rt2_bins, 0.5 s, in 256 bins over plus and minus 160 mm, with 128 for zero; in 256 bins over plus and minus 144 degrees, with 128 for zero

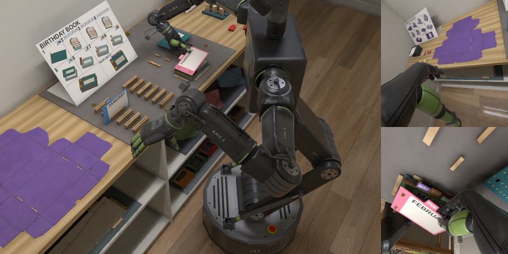R 326 -405 869, -85 52 -12, 0 -23 -97, 0, tips 15 42 123, 21 53 125, 3 53 125, -13 53 122, -28 50 109. L 402 390 1098, 0 0 -100, -100 0 0, 96, tips 15 12 123, 21 -106 124, 4 -106 125, -13 -107 122, -28 -104 102. Base. Camera 274 1145 1990, 2 -69 -73, -100 -2 -2

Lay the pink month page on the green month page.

0 129 129 129 125 130 128 255 128 128 128 128 128 128 128 128 128 128 128 128 128 128 128 128 128 128 128 128 128 0 128 128 128 128 128 128 128 128 128 128 128 128 128 128 128 128 128 128
